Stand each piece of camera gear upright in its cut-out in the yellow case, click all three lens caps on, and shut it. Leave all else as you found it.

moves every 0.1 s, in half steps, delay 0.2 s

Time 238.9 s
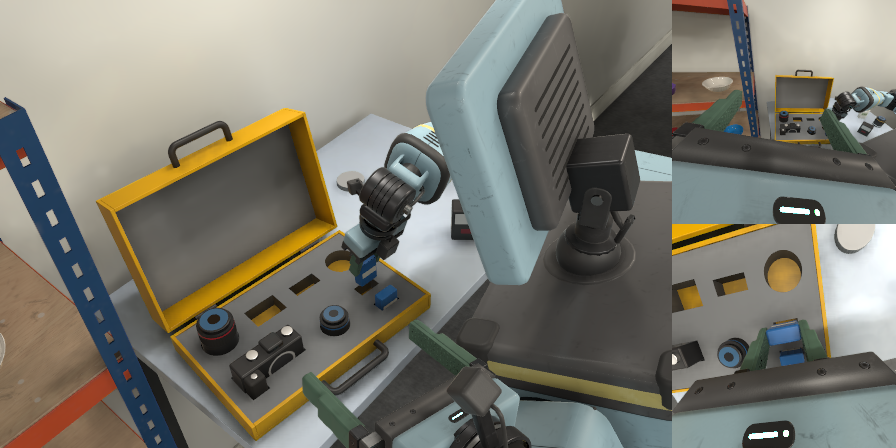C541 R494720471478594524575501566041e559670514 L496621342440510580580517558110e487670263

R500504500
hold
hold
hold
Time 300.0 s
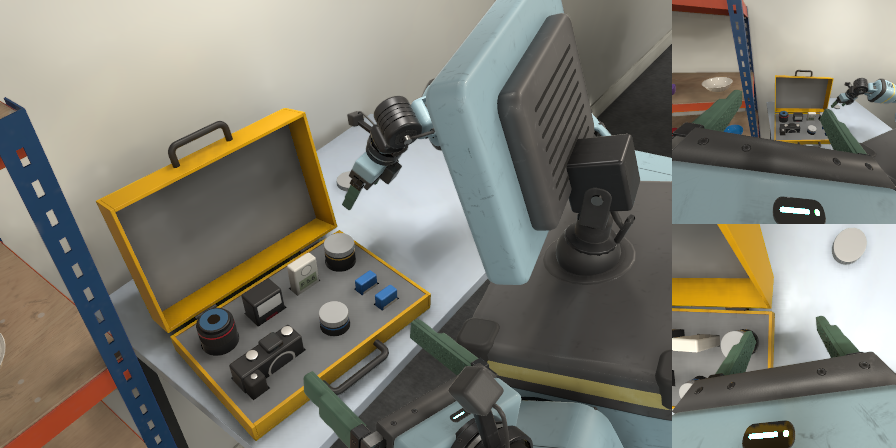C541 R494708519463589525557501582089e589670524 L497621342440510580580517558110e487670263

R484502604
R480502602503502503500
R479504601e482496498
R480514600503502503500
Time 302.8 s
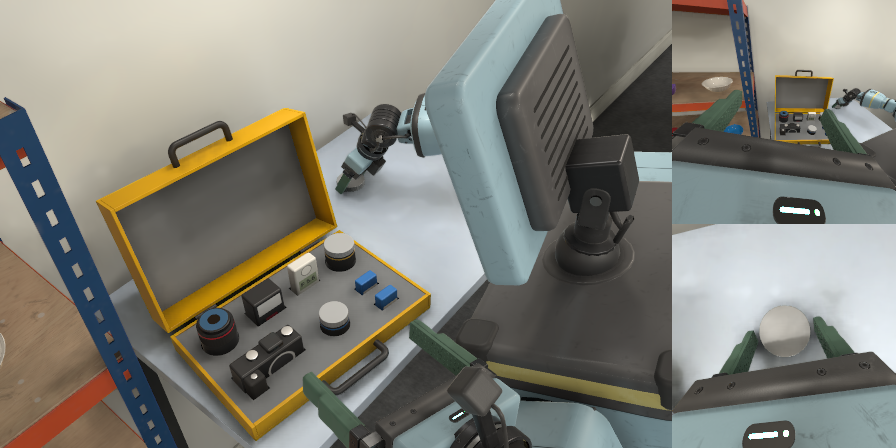C541 R487740568460587529560501580079e579683521 L496621342440510580580517558110e487670263

R500500500500500500460
R500500500500500500460
R500500500500500500490
R500500500500500500490
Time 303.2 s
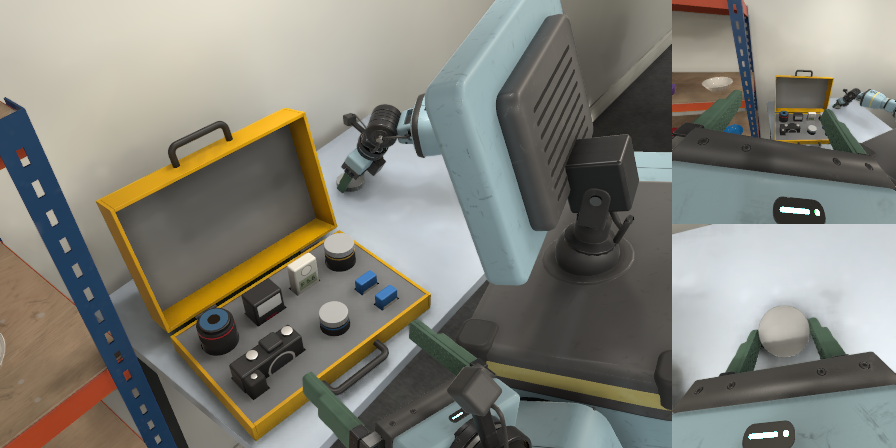C541 R486740568460587529560501580067e579683521 L496621342440510580580517558110e487670263

R500500500500500500490
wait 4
R500488500
R500470500
R500444500
R500424497
R502406487499498501500
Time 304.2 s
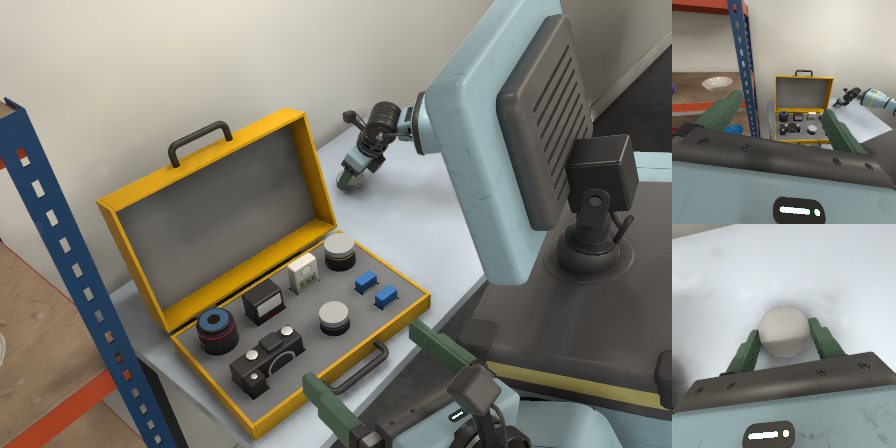C541 R486736568460587529560501580067e580681522 L496621342440510580580517558110e487670263

R507402475499494499500e517456506
R510412452499490499500
R514430430500486500500
R518456410500482500500
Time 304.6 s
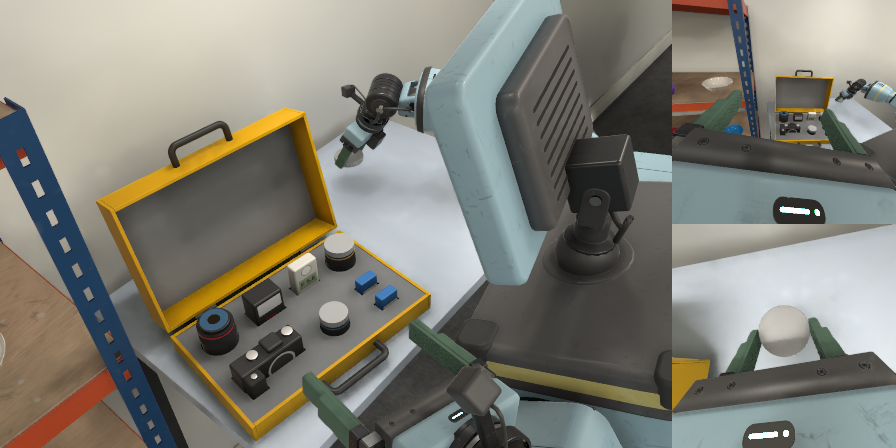C541 R487716564459587528557501582067e584672523 L496621342440510580580517558110e487670263

R521476399500480500500
R521492393499478499500
R520500392499476499500
R513502390497476500500
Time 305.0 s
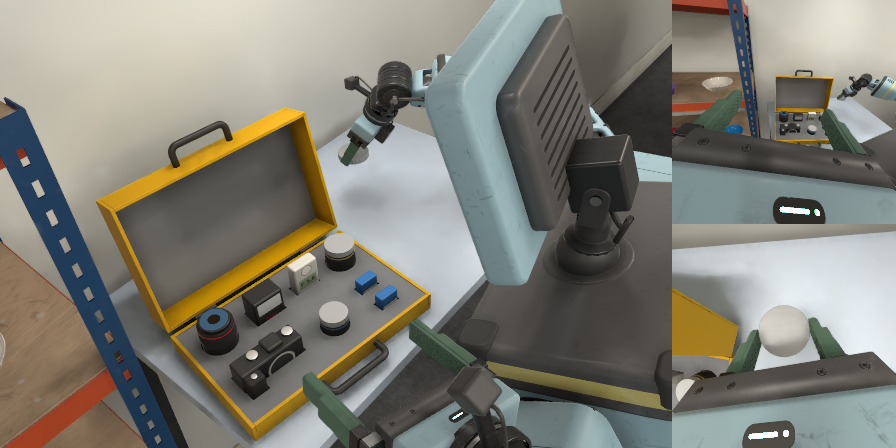C541 R492707544455586523546500589067e593671524 L496621342440510580580517558110e487670263

R502502390497476500500
R488502392499476499500e483496499
R470502394500476500500e462494497
R453502402500476500500e442498493
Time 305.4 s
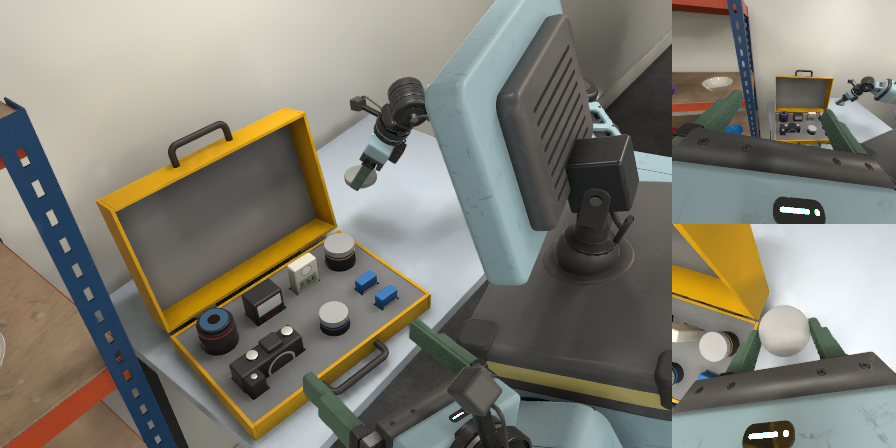C541 R493707520452587514529501596067e594671524 L496621342440510580580517558110e487670263

R440502408500476500500e428500490
R428502416500476500500e417500484
R424500420500478500500e413500479
R423498422499478501500e413500474
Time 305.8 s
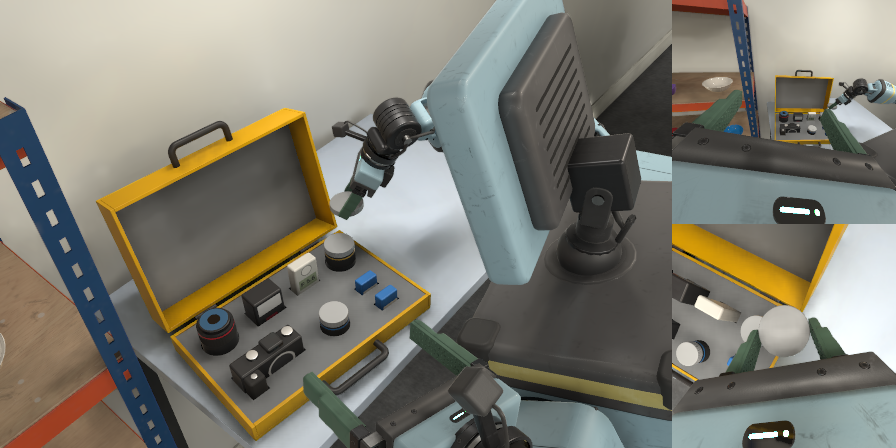C541 R483707499451587506512500599067e579670522 L496621342440510580580517558110e487670264

R425500422500478500500e412500467
R425498422500478500500e417498463
R425500422499478501500
R425502422499478501500
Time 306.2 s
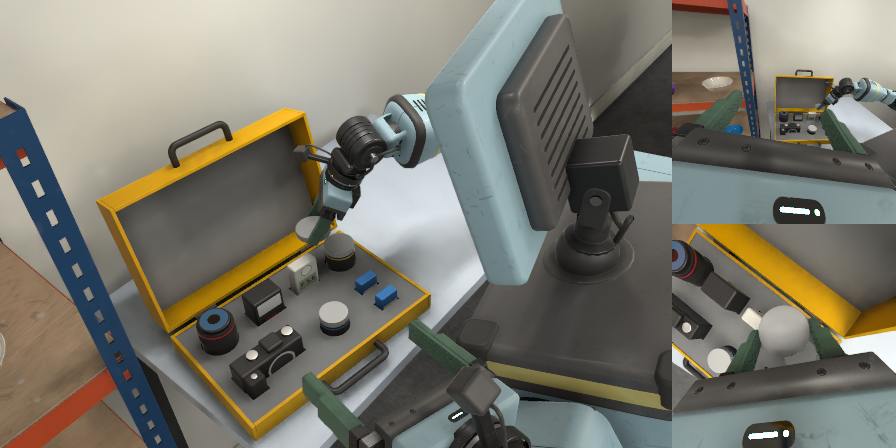C541 R466707482451587497495500600067e560670515 L496621342440510580580517558110e487670263

R424498423501480501500
R425500422501480501500
R425500422501478501500
R425502422499478501500
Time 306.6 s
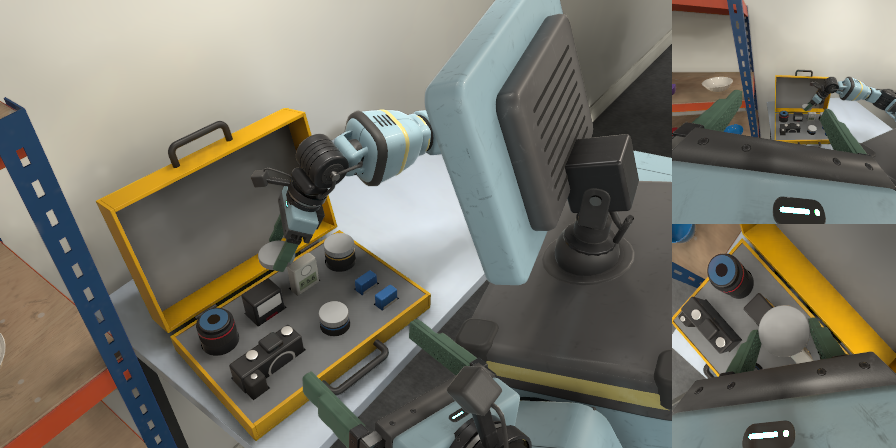C541 R449707465452587489479500598067e542670503 L496621342440510580580517558110e487670263

R428504425499480501500
R436510434500482500500
R446516444501484501500
R462522462501488501500
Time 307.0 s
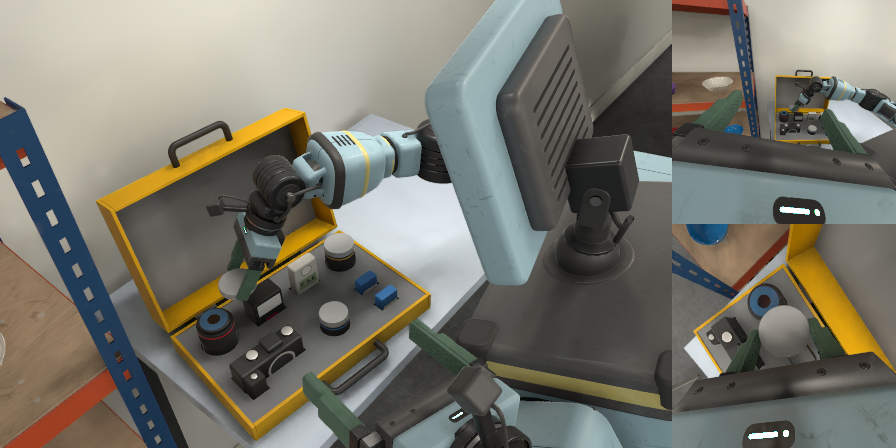C541 R434708449454587481464501593067e528671486 L496621342440510580580517558110e487670263

R477524478
R489520491499498501500
R497514497
hold
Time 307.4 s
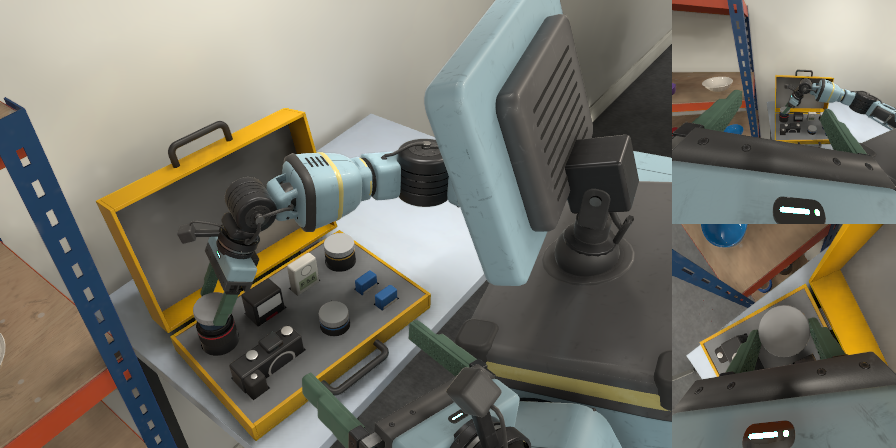C541 R426713441455587479457500590067e523673478 L496621342440510580580517558110e487670263

R501502501
hold
hold
hold
R500506500501500499500
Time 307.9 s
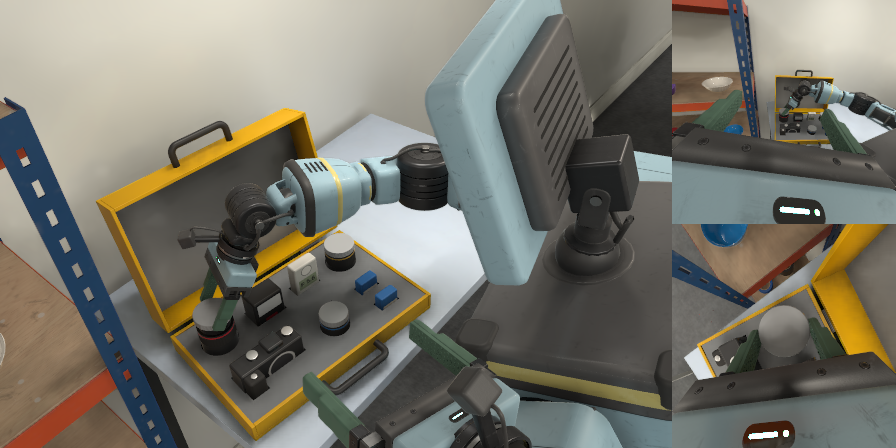C541 R426714441455587478457500590067e523674478 L496621342440510580580517558110e487670263

R500512500
R501516499
R500514500
R500512500
R500510500
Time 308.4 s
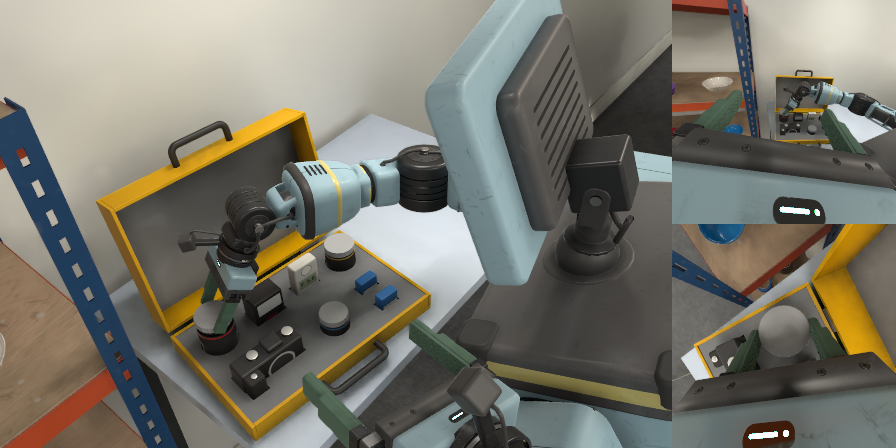C541 R426716441456587479457500590067e523675478 L496621342440510580580517558110e487670263

hold
hold
R500502500500500500510
hold
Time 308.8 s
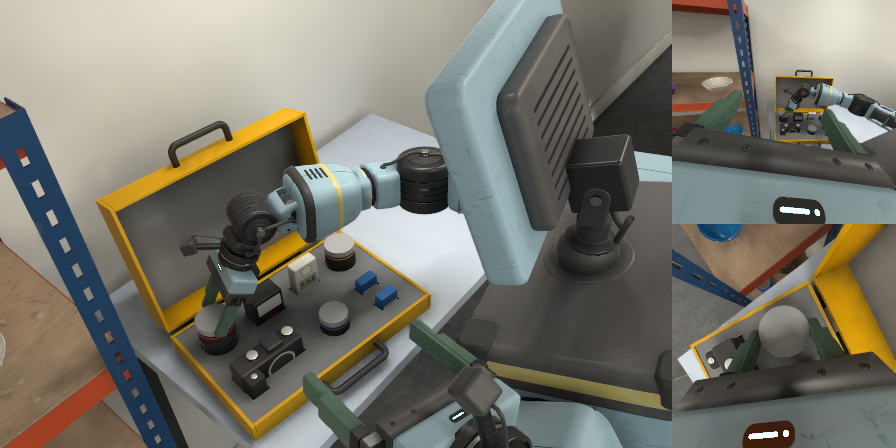C541 R426718441455587478457500590067e523676478 L496621342440510580580517558110e487670263

hold
hold
R500490500
R500476500
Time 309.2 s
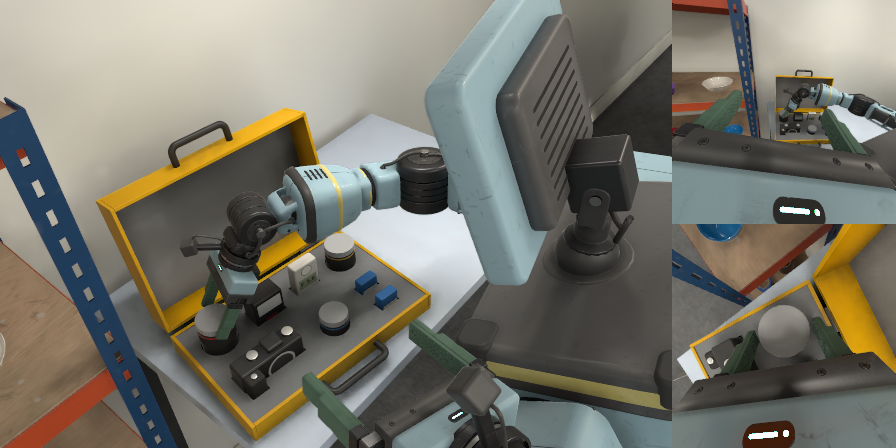C541 R426718441455587478457500590077e523676478 L496621342440510580580517558110e487670263

R497472500
R494480497
R493490495500500500460
R496496496500500500460
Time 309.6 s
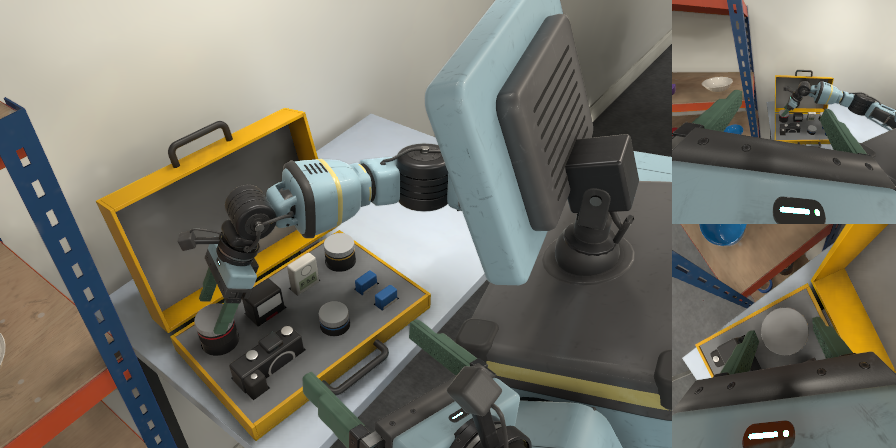C541 R426714441455587478457500590077e523673477 L496621342440510580580517558110e487670263

R500502500500500500460
R501504501500500500468
R500506500
R500508500
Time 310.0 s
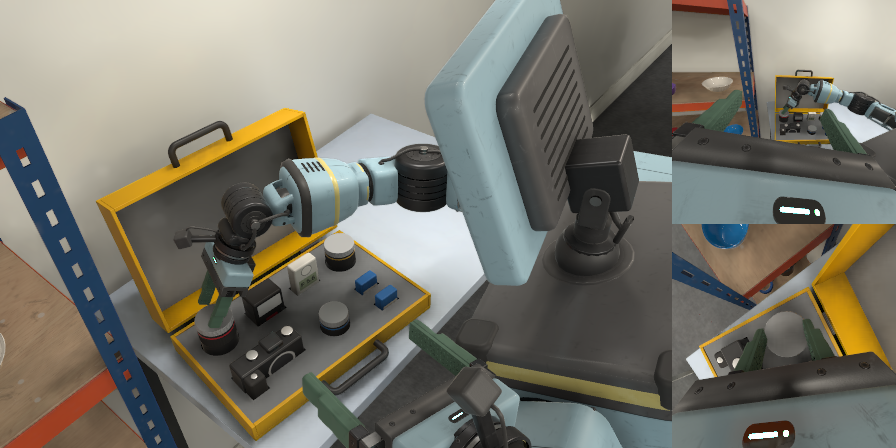C541 R425713440455587478457500590037e523673477 L496621342440510580580517558110e487670263

R500508500
R500508500
R500506500
hold
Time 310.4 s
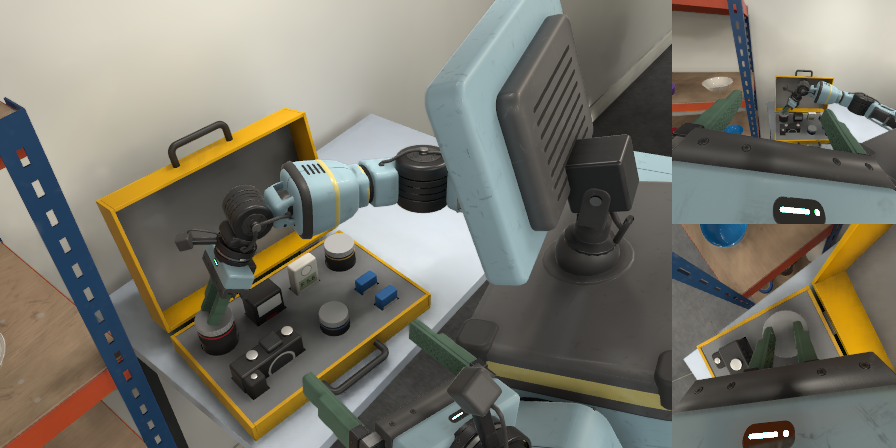C541 R425715440455587478457500590027e523674477 L496621342440510580580517558110e487670263

hold
R500518500
R500530500
R500542500
R500552500
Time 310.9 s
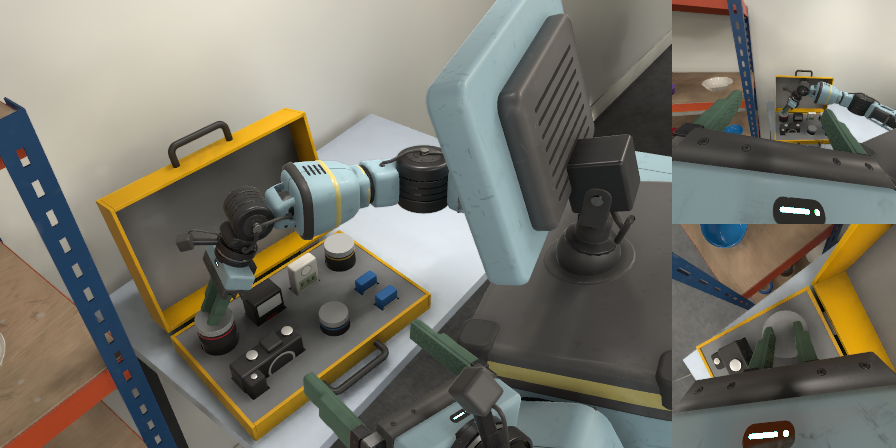C541 R425715440454586478457500590027e523674477 L497621342440510580580517558110e487670263

R500558500
R500560500
hold
hold
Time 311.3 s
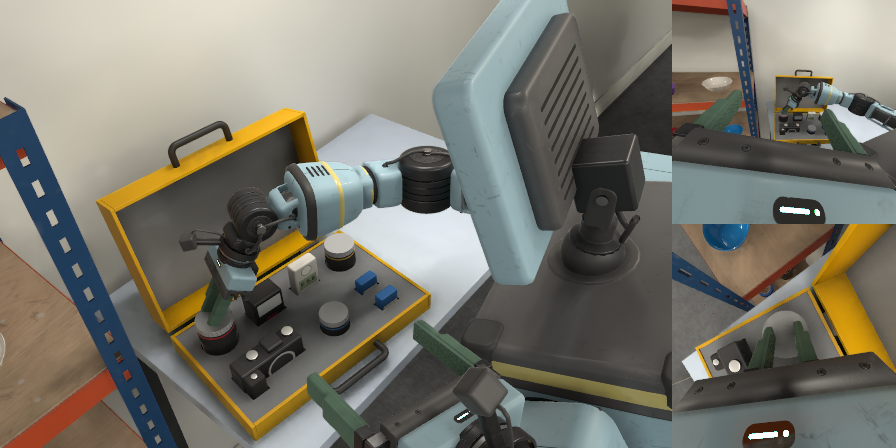C541 R425715440452585477457500590027e523675478 L497621342440510580580517558110e487670264

R500540500
R500522500
R500512500
R500504500
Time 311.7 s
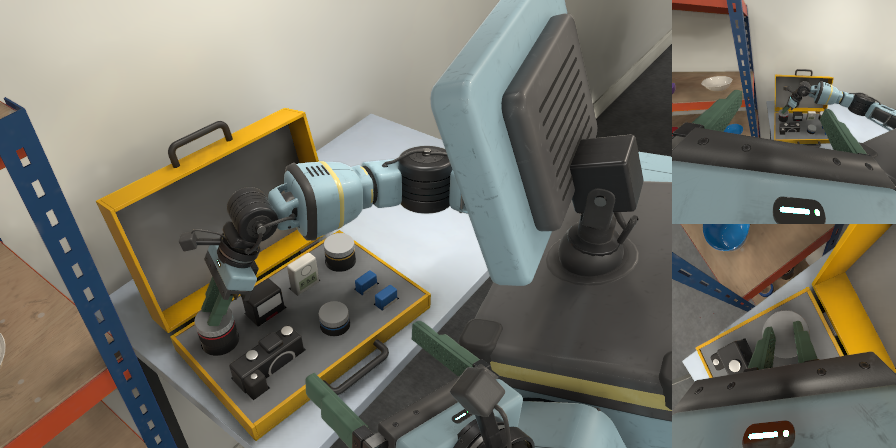C541 R425715440454586478457500590027e523675478 L496622342440510580580517558110e487670264

R500502500
hold
hold
hold
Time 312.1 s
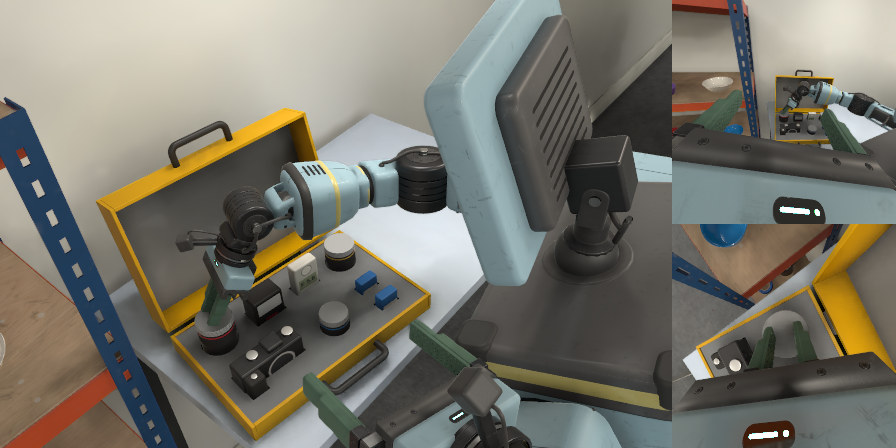C541 R425715440455587478457500590027e523674477 L496621342440510580580517558110e488670263

hold
hold
R500504500
R500506500
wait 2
R500494500
R501478501503500500500
R505450506506498503500
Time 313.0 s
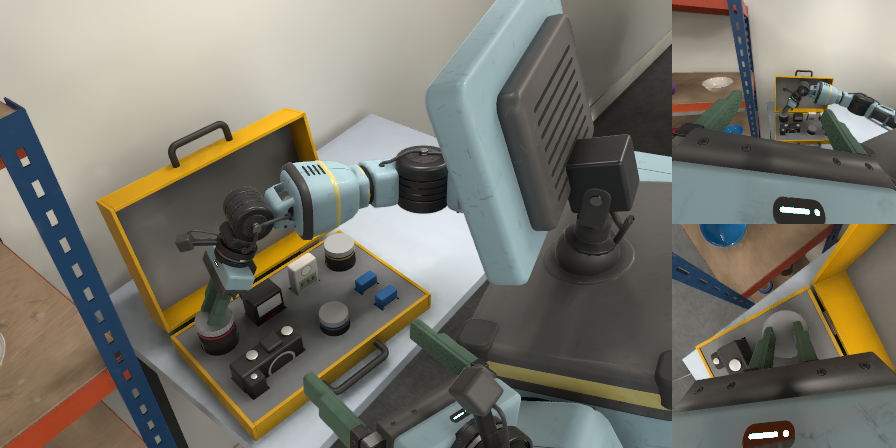C541 R425715441455587478457500590027e523674477 L496621342440510580580517558110e487670263

R511428512510496505509
R516412518515494505500
R520406525522494507500
R524404529525494510500
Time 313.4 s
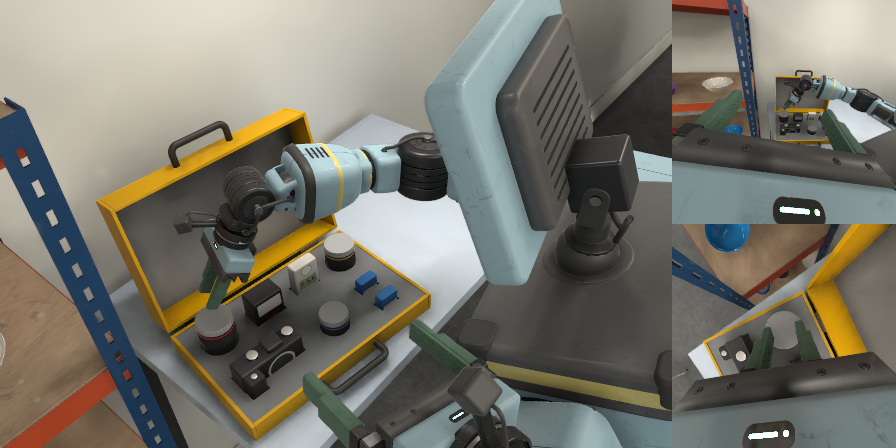C541 R427700443453587484454492589036e524665479 L496621342440510580580517558110e487670263

R524404529525492510500
R524402532524492511500
R523402534524492511500
R518408543526492511500
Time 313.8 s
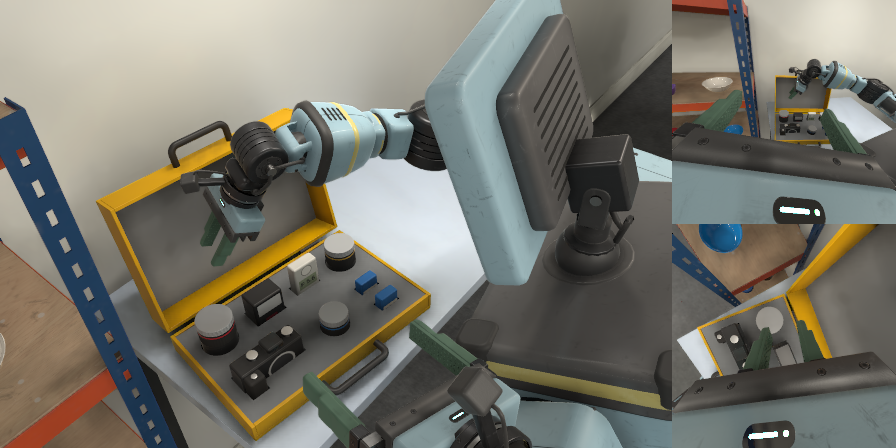C541 R433678449447585497451472583036e529653484 L496621342440510580580517558110e487670263

R512414557528492512500
R503428574528492515500
R492444589525492515500
R482464598523494514500
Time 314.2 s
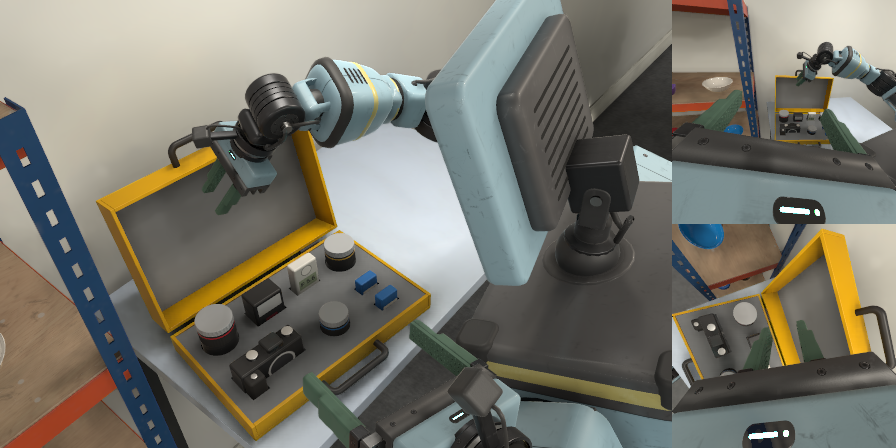C541 R435659461438578511450451572036e535643488 L496621342440510580580517558110e487670263

R474480602522494512500
R472492602519494512500
R469498599518496513500
R472498588516496512500
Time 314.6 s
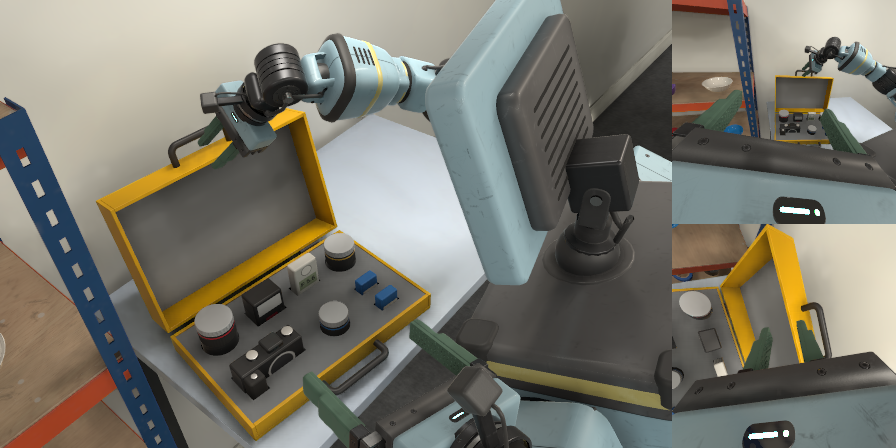C541 R431654483431569520453435560036e538643493 L496621342440510580580517558110e487670263

R478500574514496509500
R485510552510498507500
R490518531
R494518514501500501500
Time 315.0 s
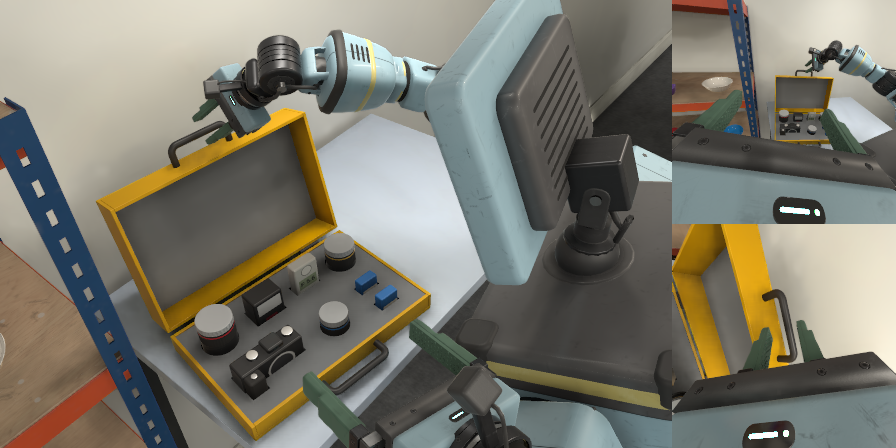C541 R426654499425562525456426552036e539646495 L496621342440510580580517558110e487670263

R498512504501500501500
hold
R500502500
hold
